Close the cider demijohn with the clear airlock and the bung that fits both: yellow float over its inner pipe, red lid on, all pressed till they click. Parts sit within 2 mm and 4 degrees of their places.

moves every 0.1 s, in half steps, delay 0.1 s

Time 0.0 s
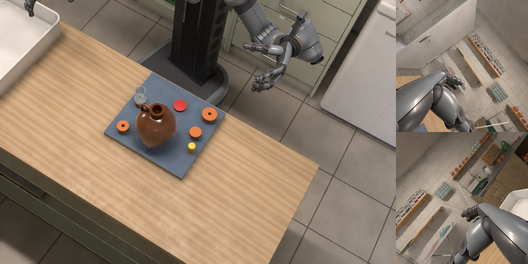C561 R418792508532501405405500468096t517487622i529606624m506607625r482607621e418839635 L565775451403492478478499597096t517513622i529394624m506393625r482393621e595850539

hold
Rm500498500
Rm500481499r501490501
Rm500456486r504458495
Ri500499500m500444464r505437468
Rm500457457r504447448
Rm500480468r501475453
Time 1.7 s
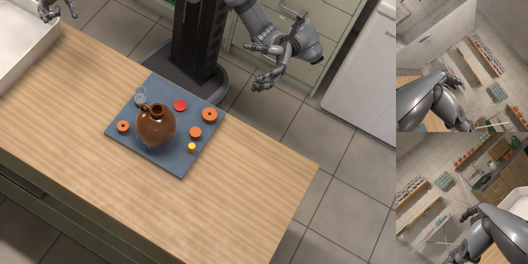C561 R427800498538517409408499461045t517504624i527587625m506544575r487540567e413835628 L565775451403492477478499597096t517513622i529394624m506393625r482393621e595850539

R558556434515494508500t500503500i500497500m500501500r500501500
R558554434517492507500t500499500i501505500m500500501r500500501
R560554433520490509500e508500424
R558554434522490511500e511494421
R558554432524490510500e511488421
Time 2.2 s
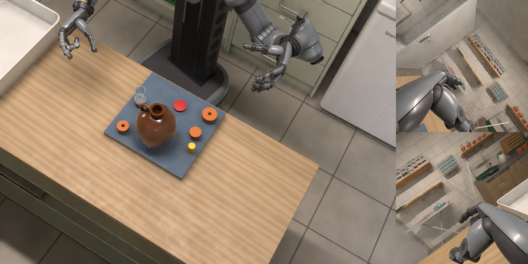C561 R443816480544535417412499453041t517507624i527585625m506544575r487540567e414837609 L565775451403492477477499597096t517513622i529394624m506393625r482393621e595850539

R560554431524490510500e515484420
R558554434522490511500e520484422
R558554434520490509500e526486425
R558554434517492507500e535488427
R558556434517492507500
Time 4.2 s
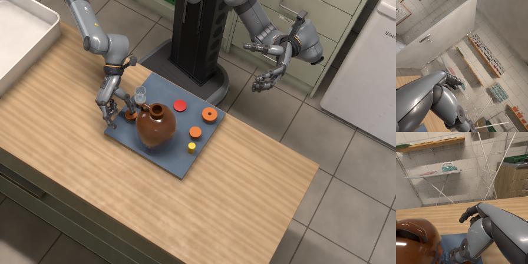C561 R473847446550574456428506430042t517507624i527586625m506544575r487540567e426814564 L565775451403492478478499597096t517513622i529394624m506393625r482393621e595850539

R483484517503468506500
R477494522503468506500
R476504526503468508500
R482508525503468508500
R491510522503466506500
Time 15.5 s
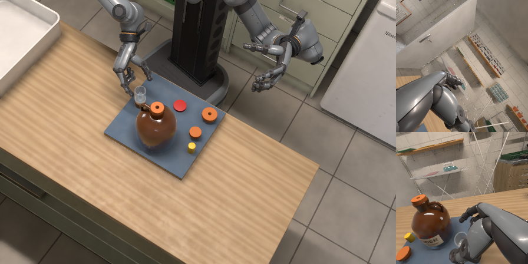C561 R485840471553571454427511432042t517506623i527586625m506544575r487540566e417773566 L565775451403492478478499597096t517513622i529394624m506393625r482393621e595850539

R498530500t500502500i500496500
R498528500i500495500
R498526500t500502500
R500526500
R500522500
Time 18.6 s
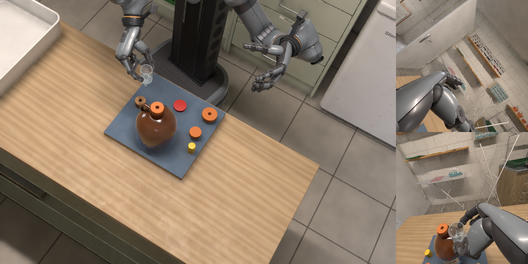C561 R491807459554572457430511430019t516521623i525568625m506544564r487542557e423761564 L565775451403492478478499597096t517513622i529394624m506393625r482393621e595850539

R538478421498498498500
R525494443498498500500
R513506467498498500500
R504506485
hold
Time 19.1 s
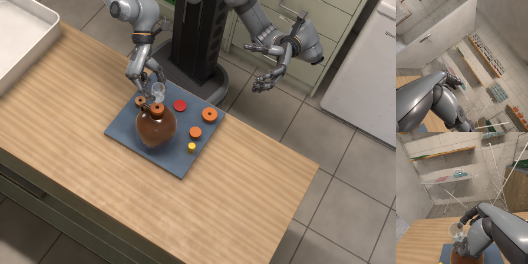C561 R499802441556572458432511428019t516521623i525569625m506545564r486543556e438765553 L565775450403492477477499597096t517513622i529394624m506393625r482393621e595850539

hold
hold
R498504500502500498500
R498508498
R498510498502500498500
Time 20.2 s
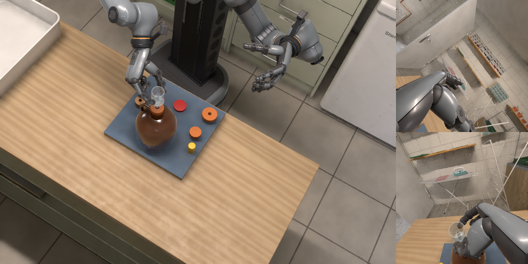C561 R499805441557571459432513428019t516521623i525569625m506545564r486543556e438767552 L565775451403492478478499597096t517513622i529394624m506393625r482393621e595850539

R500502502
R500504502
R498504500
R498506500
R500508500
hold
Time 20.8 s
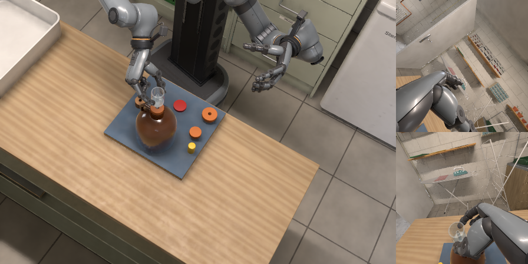C561 R499806441557571459432513428019t516521623i525569625m506545564r486543556e438767552 L565775451403492478478499597096t517513622i529394624m506393625r482393621e595850539

hold
hold
R500512500t504522495i498478492m500500501r500500501
R500526500502500502500t506534488i497466484
R500532500t507539485i497462481
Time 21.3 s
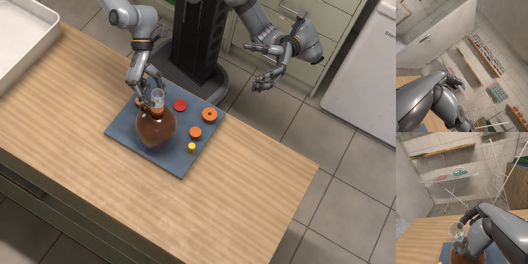C561 R499808441557571459432513428019t516522623i525568625m506545564r486543557e438768552 L565775451403492478478499597096t517513622i529394624m506393625r482393621e595850539

R500530498t507540485
R500534498i497462481m500500499r500500499
R499544496
R499542496t504539484i497462481
R499538496
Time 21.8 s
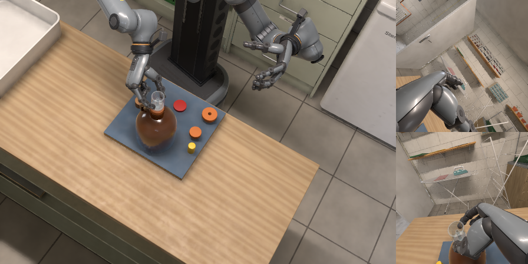C561 R499812441558570458432512428018t518522623i525568625m506545564r486543556e438770551 L565774452403492478478499597096t517513622i529394624m506393625r482393621e595850539

R499524496
R500508498
R500500498
R500496500
R498496502
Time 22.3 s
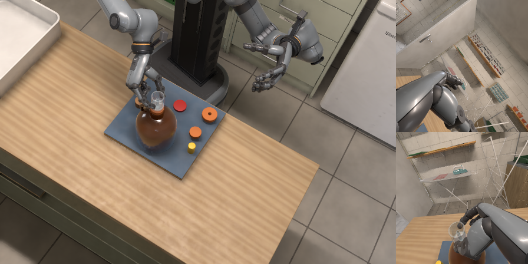C561 R499811441557571459432513428017t515523623i525568625m506545564r486543556e438770552 L565775451403492478478499597096t517513622i529394624m506393625r482393621e595850539

hold
hold
hold
Lm500501500
Rt508539485 Lm500515500r501508501
Lm500547486r503537497
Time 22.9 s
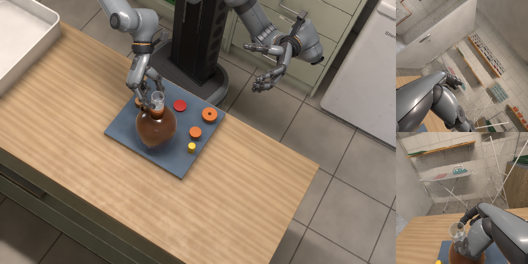C561 R499811441557572459432513428017t514523623i525568625m506545564r486543556e439769551 L565775450403492478478499597096t517513622i529394624m506393625r482393621e595850539

Li500501500m500555466r505562472
Lm500543454r504556453
Lm500519464r502529451
hold
Lm500502494r500500490
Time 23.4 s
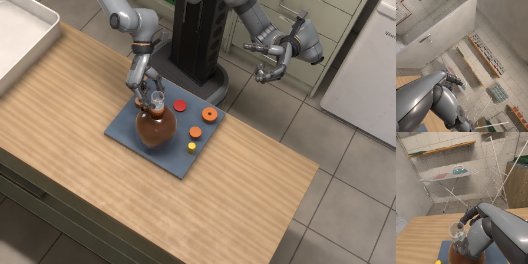C561 R499811441557572460432513428017t515523623i525568625m506545564r486543556e439769552 L565775450403492478478499597072t517513622i529395624m506454581r487460579e595850539

Lr500500496
Rt504521495i498479493 Lt500495502i499510502r500500498
Rt499500500i500499500 Lt500489502i498516502
Rt500499500i500501500 Li499515501
Rt500499500i500501500 Lt500489501i499510500
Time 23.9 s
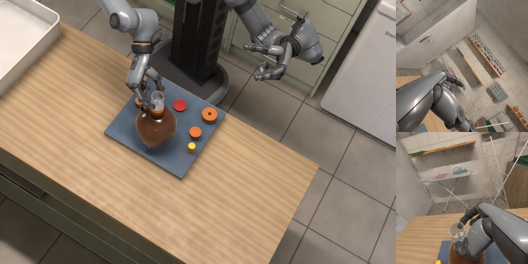C561 R499811441557572459432513428019t515522623i525568625m506545564r486543556e439769552 L565775450403492478478499597062t517508623i528404625m506456575r487460567e595850539

Rt500499500i500501500 Lt500490500i500503500
R500498500t500498500i500502500 Lt500498500i500503500
Rt501492500i501508500m500499504r500499504 Lt500486501i499516499m500500498r500500498
Rt502489500i501511500m500500506r500499505 Lt500499500i500501500m500500499r500499500
Rt502492500i501508500m500500506r500499505 Lt500499499m500500501r500500501
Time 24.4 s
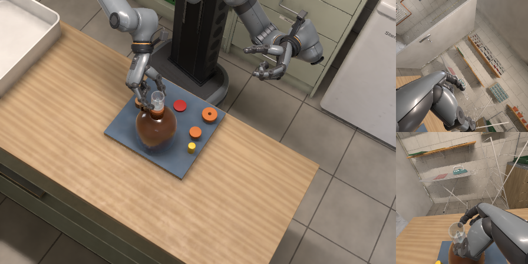C561 R499810441557572459432513428025t515518623i526573625m506545564r486542557e439769552 L565775451403492478478499597043t517496624i527417625m506456575r487460566e595850539

Rt501497500m500500506r500499505 Lt500503499m500500501r500500501
Rm500499505r500499505
Rt500501500m500499504r500499504
R496492503 L498500500502498498500
R489480508m500500501r500500501 L498504500503496493500
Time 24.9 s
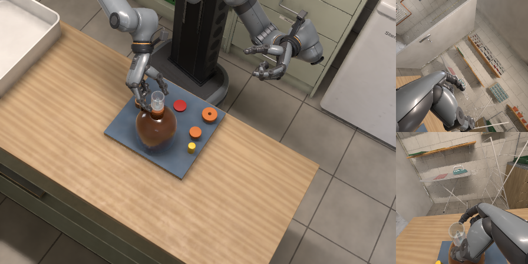C561 R499810441557572459432513428035t517511623i527581625m506544574r487540565e439769552 L565775451403492478478499597042t517494624i527414625m506456575r487460567e595850539

R475468522r500500501 L493514497508494487500
R458462539498498500500 L482532491513490480500
R440466554 L471554485515488477500
R429476562 L462572478513488478500
R426484567500498498500 L457584473513488480500
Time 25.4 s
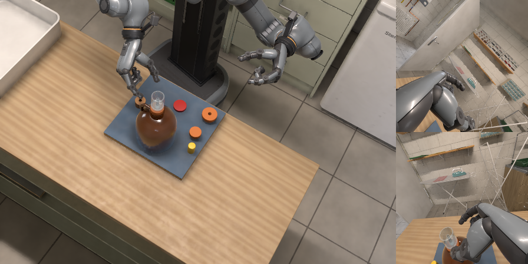C561 R490803448557571459432512428035t517511623i527581625m506544574r487540567e428765559 L561783448405508471470494595042t517494624i527414625m506456575r487460567e599847543

R426488569e429490575 L457588471511490482500
R430490566500496500500 L459586472511490480500
R435490563 L459588472514488475500e501498504
R448492553 L457588471516486473500e503496493
R463494536 L457586471516486475500e504498485
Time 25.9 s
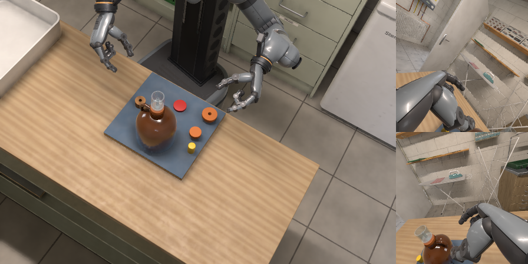C561 R471799467558570459433512426035t517511623i527581625m506544574r487540567e410763579 L550807440412530463459490591042t517494624i527414625m506456575r487460567e598848548

R479498520 L459588470514486477500e499502480
L459588470513488478500e490506477
R498500500 L459586470513488478500e485508472
L461586472514488475500e482510464
L468576479516486475500e481510461
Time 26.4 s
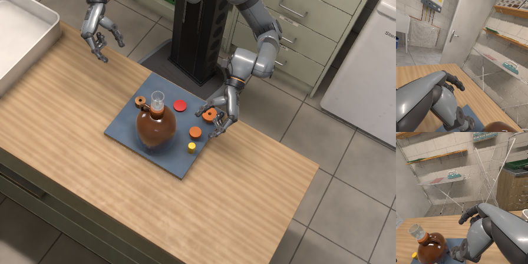C561 R466798472558571459434512426035t517511623i527581625m506544574r487540567e406763585 L538833432426553459446489584042t517494624i527414625m506456575r487460567e596849542

R500500500 L475560486516486475500e483506456
L487540492513488478500e488502465
L495528497508492487500
L498518500503498493500
L500508500502500498500
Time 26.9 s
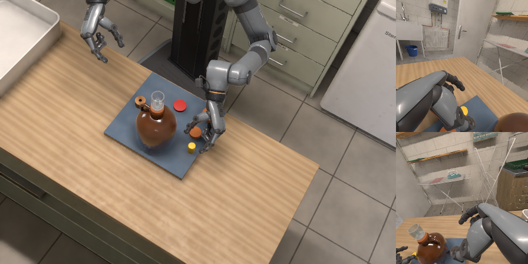C561 R465798472558571459434512426035t517511623i527581625m506544574r487540567e406763585 L533849428442571459436491576042t517494624i527414625m506456575r487460567e592850534

hold
hold
hold
L496508503502500502500t500496500i500504500
L495518505507498503500t500490500i499510500
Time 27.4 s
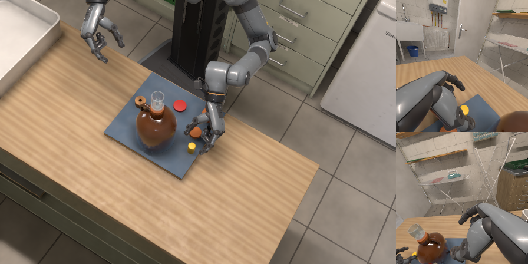C561 R465798472558571459434512426035t517511623i527581625m506544574r487540567e406763585 L533850428443572460436491576042t517494624i527414625m506456575r487460567e592850534

L494524503507498505500t500490500i499510500
L496524503505500503500t500491500i499510500
L498524502502500502500t500493500
L500520502t500495499i499510498m500500499r500500499
L500512500t500502500i500501500m500500499r500500501
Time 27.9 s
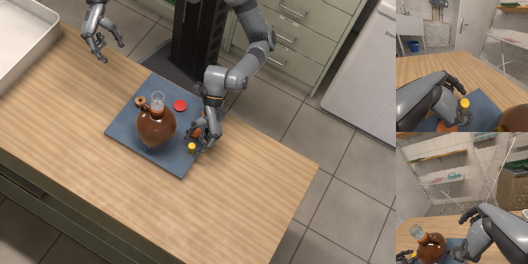C561 R465798472558571459434512426035t517511623i527581625m506544574r487540567e406763585 L532856429441572463435486575023t517481624i526428625m506456575r487460567e592851535

Lt500499500m500500501r500500501
Lt500499500m500500501r500500501
Li500499500
Lt500497500i500504500
Lt500495500i500506500
Li500506500
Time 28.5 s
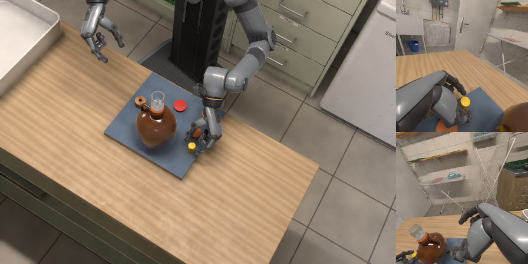C561 R465798472558571459434512426035t517511623i527581625m506544574r487540567e406763585 L532857429441572463435486575020t517479623i526429625m506456575r487460567e592851536

Lt500496500i500506500
Lt500496500i500506500
Lt500496500i500506500
Lt500499500
Lt500497499i499505498m500500499r500500499
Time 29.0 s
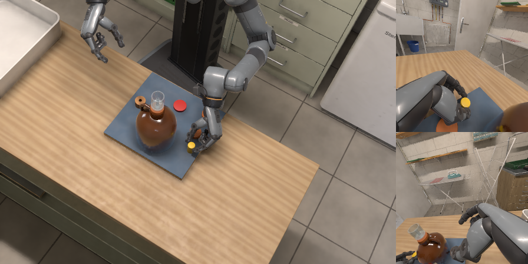C561 R465798472558571459434512426035t517511623i527581625m506544574r487540567e406763585 L532857429441572463435486575011t517474624i525437626m506456575r487460567e592851536

L500498500t500494498i499508497m500500497r500500497
L500484500t501493498i500506497
L500464502500504500500t501491498i499507498m500500497r500500497e499496484
L500438502502510500500t502492499m500500497r500500497e503490471
L500416500500514500500m500500497r500500497e509482458
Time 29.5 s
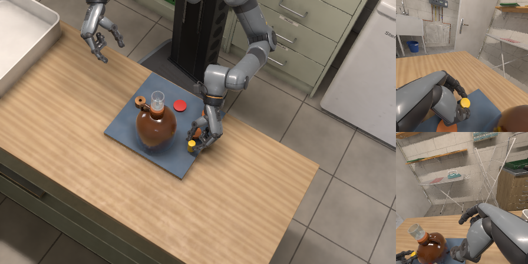C561 R465798472558571459434512426035t517511623i527581625m506544574r487540567e406763585 L532853429441572463436486576010t516474623i525439625m506456572r487460564e592851534

L498402500500518500500m500500497r500500497e514476447
L496398503500522500500e510472440
L495396505500524500500i499508498m500500497r500499497e506468436
L491394506500524500500e501464431
L479400508500524500500e496460428
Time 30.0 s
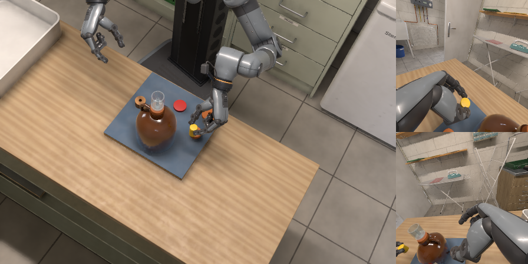C561 R465798472558571459434512426035t517511623i527581625m506544574r487540567e406763585 L531827430435572474450486586010t516473623i525439625m506456568r487459560e594844520

L463404512500524500500m500499498r500499499e490456425
L452410516500522500500e481452424
L442416518500522500500e476450427
L435420521500520500500e470446430
L431430522500520500500e467448436
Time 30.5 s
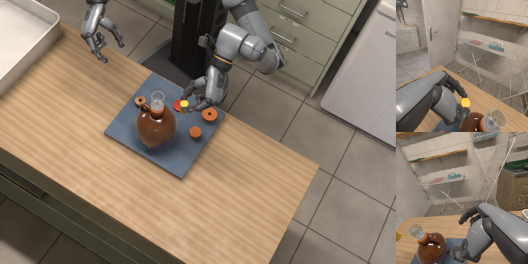C561 R465798472558571459434512426035t517511623i527581625m506544574r487540567e406763585 L520801434431572489470486594010t516473624i525439625m506455565r487458558e591832499

L430450520500522500500e467460449
L438472516500524500500e470478466
L461500510500520502500
L487518504500514502500
L498518500
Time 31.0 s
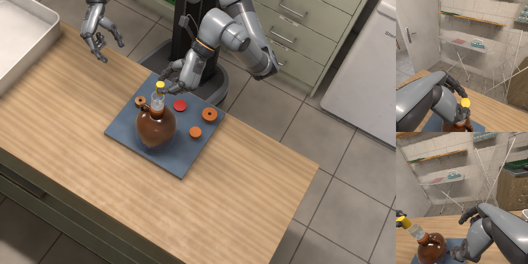C561 R465798472558571459434512426035t517511623i527581625m506544574r487540567e406763585 L504790439431572503489486598010t516473624i525439625m506455565r487458558e583823488

hold
hold
hold
L500504498
L499510494502500502500
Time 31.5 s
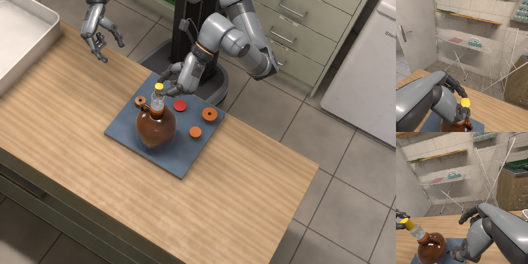C561 R465798472558571459434512426035t517511623i527581625m506544574r487540567e406763585 L503793439431572505492485599010t516473624i525439625m506455565r487458558e583825489

L497514494504500501500
L497516496
L498520498502500500500
L500524500
L500520500
